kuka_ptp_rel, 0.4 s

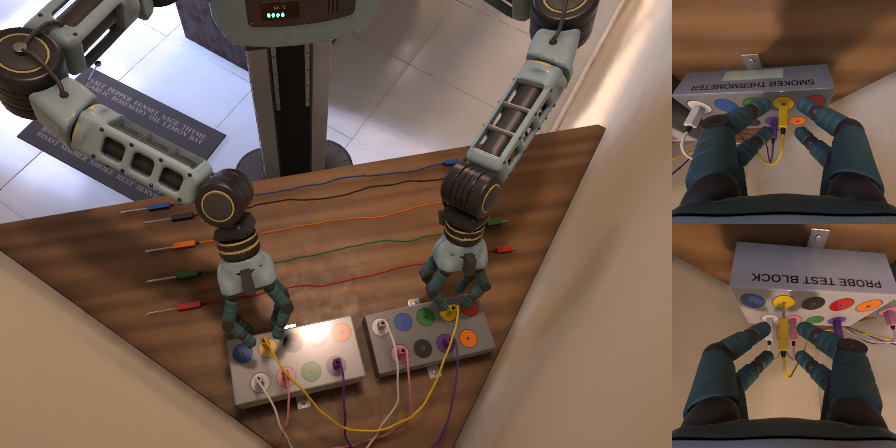R joints 99 43 -110 99 -128 52 159, 637 -164 142, 69 6 -72, -9 100 0, 26, tips 19 -21 131, 19 21 131, -19 21 131, -19 -20 131. L joints 102 33 -118 85 -101 51 145, 633 164 91, 47 -4 -88, 8 100 0, 26, tips 19 21 131, 19 -21 131, -19 -21 131, -19 21 131. Torso joints 741. Base. Camera 819 -126 906, -40 13 -91, 22 98 5

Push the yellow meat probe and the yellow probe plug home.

R: PTP_REL {A1 0.04, A2 0.08, A3 0.07, A4 0.03, A5 0.09, A6 0.04, A7 -0.13}
R: GRIP(17.3)
R: SET_thumb({thumb_x 0.0, thumb_y 4.1, thumb_z 0.0})
R: SET_index({index_x 0.0, index_y -5.1, index_z 0.1})
R: SET_middle({middle_x 0.0, middle_y -3.9, middle_z 0.2})
R: SET_ring({ring_x 0.0, ring_y 5.2, ring_z 0.0})
L: PTP_REL {A1 0.01, A2 -0.04, A3 0.04, A4 -0.03, A5 0.03, A6 0.05, A7 -0.01}
L: GRIP(14.8)
L: SET_thumb({thumb_x 0.0, thumb_y -6.5, thumb_z 0.0})
L: SET_index({index_x 0.0, index_y 4.6, index_z 0.1})
L: SET_middle({middle_x 0.0, middle_y 4.5, middle_z 0.7})
L: SET_ring({ring_x 0.0, ring_y -5.0, ring_z 0.2})
